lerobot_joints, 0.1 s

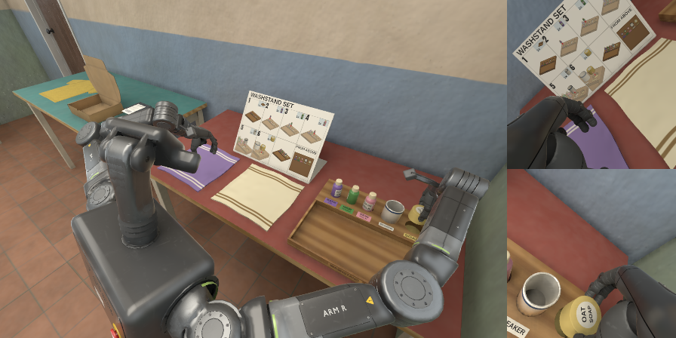R joints 108 39 -81 42 89 -65 -7, 732 -387 122, -1 0 -100, 99 16 -1, 44, tips 16 15 125, 24 75 125, 6 73 125, -10 43 56, -22 42 51. L joints 121 78 -79 132 83 -88 53, 418 295 168, 0 0 -100, -100 0 0, 57, tips 15 -11 124, 24 -83 125, 6 -83 126, -10 -40 66, -22 -39 59. Torso joints 159. Base. Camera 23 -363 707, 54 55 -64, 70 -72 -2
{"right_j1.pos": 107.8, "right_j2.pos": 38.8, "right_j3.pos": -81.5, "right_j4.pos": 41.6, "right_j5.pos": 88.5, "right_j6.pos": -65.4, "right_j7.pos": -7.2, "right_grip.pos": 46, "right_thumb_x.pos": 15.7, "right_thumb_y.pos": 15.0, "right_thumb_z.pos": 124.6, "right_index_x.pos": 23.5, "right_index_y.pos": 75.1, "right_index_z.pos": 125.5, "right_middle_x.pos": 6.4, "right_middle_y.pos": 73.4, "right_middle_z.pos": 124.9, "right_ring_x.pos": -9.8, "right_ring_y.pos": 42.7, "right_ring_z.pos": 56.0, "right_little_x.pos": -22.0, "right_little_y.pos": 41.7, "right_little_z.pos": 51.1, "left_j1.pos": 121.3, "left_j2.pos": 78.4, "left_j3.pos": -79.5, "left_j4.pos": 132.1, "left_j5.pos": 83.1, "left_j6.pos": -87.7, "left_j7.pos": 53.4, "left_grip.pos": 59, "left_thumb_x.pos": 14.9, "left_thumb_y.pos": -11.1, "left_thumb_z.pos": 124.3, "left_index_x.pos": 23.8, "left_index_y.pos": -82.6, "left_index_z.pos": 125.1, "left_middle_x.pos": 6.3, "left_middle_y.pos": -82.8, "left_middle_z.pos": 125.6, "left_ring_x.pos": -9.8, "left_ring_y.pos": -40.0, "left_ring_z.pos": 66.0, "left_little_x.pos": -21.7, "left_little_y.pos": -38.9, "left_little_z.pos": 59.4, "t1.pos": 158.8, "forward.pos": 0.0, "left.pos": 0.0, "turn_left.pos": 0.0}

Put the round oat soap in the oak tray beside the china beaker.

{"right_j1.pos": 104.8, "right_j2.pos": 37.4, "right_j3.pos": -80.6, "right_j4.pos": 38.4, "right_j5.pos": 88.3, "right_j6.pos": -62.2, "right_j7.pos": -9.4, "right_grip.pos": 31, "right_thumb_x.pos": 17.7, "right_thumb_y.pos": 36.2, "right_thumb_z.pos": 121.2, "right_index_x.pos": 22.8, "right_index_y.pos": 63.5, "right_index_z.pos": 122.9, "right_middle_x.pos": 6.2, "right_middle_y.pos": 63.8, "right_middle_z.pos": 122.1, "right_ring_x.pos": -9.9, "right_ring_y.pos": 42.1, "right_ring_z.pos": 56.3, "right_little_x.pos": -21.7, "right_little_y.pos": 41.7, "right_little_z.pos": 51.1, "left_j1.pos": 121.4, "left_j2.pos": 78.5, "left_j3.pos": -79.4, "left_j4.pos": 132.2, "left_j5.pos": 83.2, "left_j6.pos": -87.7, "left_j7.pos": 53.4, "left_grip.pos": 59, "left_thumb_x.pos": 15.0, "left_thumb_y.pos": -10.8, "left_thumb_z.pos": 124.3, "left_index_x.pos": 23.8, "left_index_y.pos": -82.8, "left_index_z.pos": 125.1, "left_middle_x.pos": 6.2, "left_middle_y.pos": -82.4, "left_middle_z.pos": 125.6, "left_ring_x.pos": -9.9, "left_ring_y.pos": -40.1, "left_ring_z.pos": 65.4, "left_little_x.pos": -21.1, "left_little_y.pos": -39.6, "left_little_z.pos": 58.6, "t1.pos": 158.9, "forward.pos": 0.0, "left.pos": 0.0, "turn_left.pos": 0.0}
